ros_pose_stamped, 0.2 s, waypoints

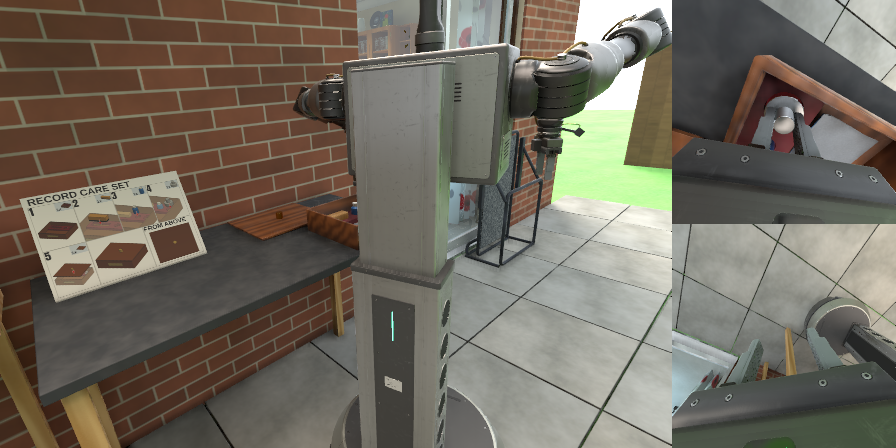R 537 -239 182, 0 0 -100, -91 -41 0, 62. L 424 359 49, 0 0 -100, -7 -100 0, 25. Base. Camera -832 -285 491, 79 51 -35, 52 -85 -7
right_pose: {position: {x: 0.5372, y: -0.2386, z: 0.1823}, orientation: {x: 0.839, y: -0.544, z: 0.000, w: 0.001}}
right_gripper: {position: 0.0622}
left_pose: {position: {x: 0.4245, y: 0.3589, z: 0.0491}, orientation: {x: 0.999, y: -0.035, z: 0.001, w: 0.001}}
left_gripper: {position: 0.0253}
base: {forward: 0.0000, left: 0.0000, turn_left: 0.000}

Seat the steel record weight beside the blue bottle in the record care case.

right_pose: {position: {x: 0.5368, y: -0.2389, z: 0.1824}, orientation: {x: 0.839, y: -0.544, z: 0.000, w: 0.001}}
left_pose: {position: {x: 0.4243, y: 0.3588, z: 0.0465}, orientation: {x: 0.999, y: -0.035, z: 0.001, w: 0.001}}
left_gripper: {position: 0.0004}
base: {forward: 0.0001, left: 0.0000, turn_left: 0.000}
